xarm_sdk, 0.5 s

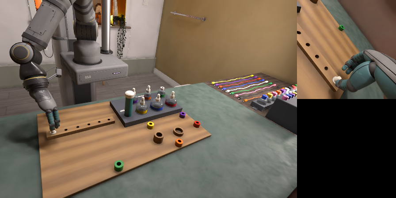R 432 -249 801, 0 1 -100, 100 7 0, 25, tips 13 21 105, 17 58 105, 3 58 105. Base. Camera 919 -292 1177, -64 57 -51, 60 79 13
arm.set_servo_cartesian([432.5, -249.2, 801.3, -179.9, -0.4, 93.8])
arm.set_gripper_position(261)
arm.move_thumb(12.6, 20.8, 104.8)
arm.move_index(17.4, 57.9, 104.9)
arm.move_middle(3.1, 58.4, 105.1)
base.move(0.0, 0.0, 0.0)

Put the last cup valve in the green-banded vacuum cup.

arm.set_servo_cartesian([433.5, -255.4, 794.4, -180.3, -0.1, 93.0])
arm.move_thumb(12.7, 21.3, 103.9)
arm.move_index(17.3, 57.8, 105.0)
base.move(0.0, -0.2, 0.0)
